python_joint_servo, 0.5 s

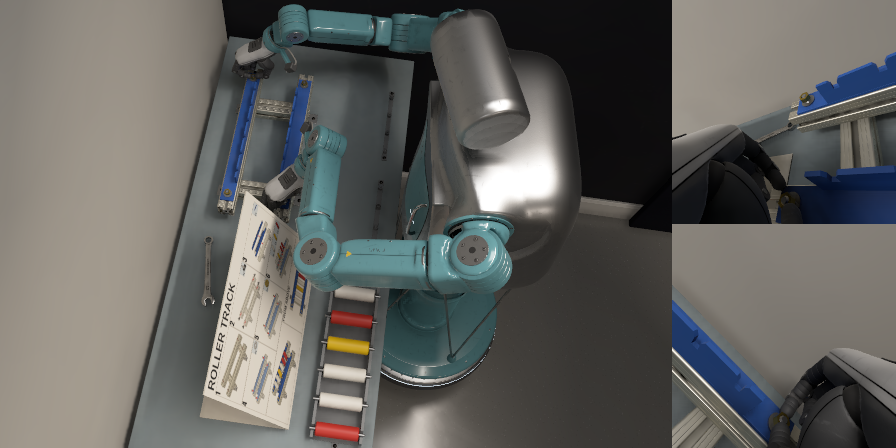R joints 21 39 -8 97 33 -69 14, 523 -380 859, -1 1 -100, 100 -3 -1, 0, tips 17 35 106, 18 57 107, 7 43 68. L joints 70 -2 -96 90 34 -108 124, 426 -33 861, 0 -1 -100, -83 -55 1, 9, tips 18 -30 106, 18 -64 108, 6 -44 71. Torso joints 327. Base. Camera 338 710 2365, -2 -42 -91, -100 -4 4
right.servo_j([0.365, 0.680, -0.140, 1.696, 0.582, -1.209, 0.237])
right.gripper.move(0.000)
right.move_thumb(0.017, 0.035, 0.106)
right.move_index(0.018, 0.057, 0.107)
right.move_middle(0.007, 0.043, 0.068)
left.servo_j([1.218, -0.035, -1.669, 1.572, 0.586, -1.882, 2.171])
left.gripper.move(0.009)
left.move_thumb(0.018, -0.030, 0.106)
left.move_index(0.018, -0.064, 0.108)
left.move_middle(0.006, -0.044, 0.071)
torso.move(0.327)
base.move(0.000, 0.000, 0.000)

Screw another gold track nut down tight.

right.servo_j([0.427, 0.448, -0.162, 1.725, -0.008, -1.563, 0.890])
right.move_thumb(0.019, 0.042, 0.103)
right.move_index(0.020, 0.051, 0.104)
right.move_middle(0.007, 0.044, 0.063)
left.servo_j([1.264, -0.249, -1.669, 1.149, 0.932, -2.011, 2.701])
left.move_index(0.017, -0.063, 0.108)
left.move_middle(0.006, -0.044, 0.074)
